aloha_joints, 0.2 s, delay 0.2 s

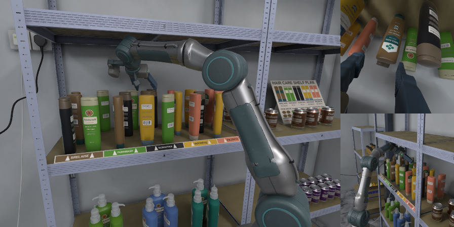R joints -40 21 64 -46 69 66, 641 294 1256, 75 -24 -62, 32 95 1, 74. Torso joints 43. Base. Camera -294 428 1333, 93 -30 -22, -30 -95 1
[-0.696, 0.361, 1.112, -0.796, 1.205, 1.144, 0.82, 0.043, 0.000, 0.000, 0.000]

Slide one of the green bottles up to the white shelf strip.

[-0.713, 0.085, 1.478, -0.806, 0.993, 1.081, 0.94, 0.043, 0.000, 0.000, 0.000]
